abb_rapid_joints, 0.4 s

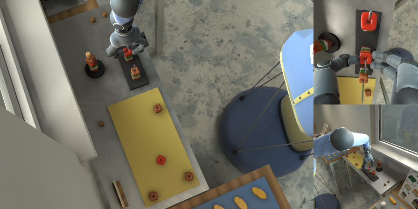R joints 116 41 -125 109 -67 12 -39, 740 -268 88, 1 0 -100, -97 -24 -1, 27, tips 0 -26 159, 15 24 160, -15 23 160. Torso joints 624. Base. Camera 717 325 1342, -4 -28 -96, -99 15 0
MoveAbsJ [115.6,40.5,-125.3,108.7,-67.2,11.8,-39.1], vmax, fine, tool0;
g_MoveTo 27.0;
Set_thumb [0.0,-26.0,159.0];
Set_index [15.2,24.0,159.8];
Set_middle [-15.2,23.0,159.8];
Set_torso [623.6];
Set_base [0.0,0.0,0.0];

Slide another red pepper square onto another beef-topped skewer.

MoveAbsJ [115.6,40.6,-125.3,108.8,-67.1,11.7,-39.0], vmax, fine, tool0;
g_MoveTo 37.8;
Set_thumb [0.0,-32.2,159.3];
Set_index [15.2,30.0,160.1];
Set_middle [-15.2,29.0,160.0];
Set_base [-0.2,0.1,0.0];
